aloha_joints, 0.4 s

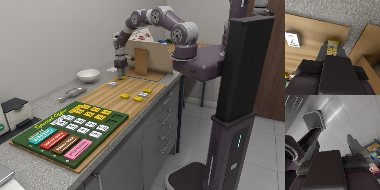R joints 82 -5 8 132 0 46 -82, 96 -432 1223, 0 0 -100, -1 -100 0, 94. L joints 10 64 21 52 1 43 20, 566 279 943, 0 -1 -100, 52 -85 1, 33. Torso joints 872. Base. Camera -715 901 1493, 76 -47 -44, -53 -85 -2
[0.183, 1.121, 0.371, 0.902, 0.016, 0.749, 0.354, 0.35, 1.431, -0.092, 0.134, 2.301, 0.006, 0.798, -1.430, 1.00, 0.872, 0.000, 0.000, 0.000]

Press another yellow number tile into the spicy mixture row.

[0.190, 1.022, 0.388, 0.971, 0.016, 0.762, 0.346, 0.00, 1.433, -0.092, 0.134, 2.301, 0.006, 0.798, -1.433, 1.00, 0.872, 0.000, 0.000, 0.000]
